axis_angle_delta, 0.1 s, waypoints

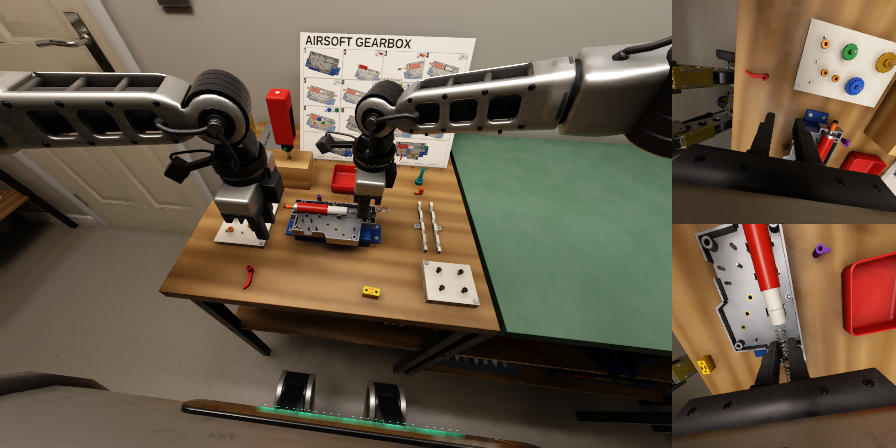R 453 -12 64, 0 4 -100, 100 0 0, 13. L 360 160 102, 0 0 -100, 100 -1 0, 26. Base. Head 6 52. Camera 115 8 439, 61 6 -79, 11 -99 0

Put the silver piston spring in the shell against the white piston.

right position: 0.0 1.0 0.1; rotation: -1.00 -0.02 -0.01 3.5; gripper: 0.9
left position: 0.0 0.0 0.0; rotation: 0.99 0.14 0.09 0.3
base: 0.0 0.0 0.0
head: -0.6 0.0
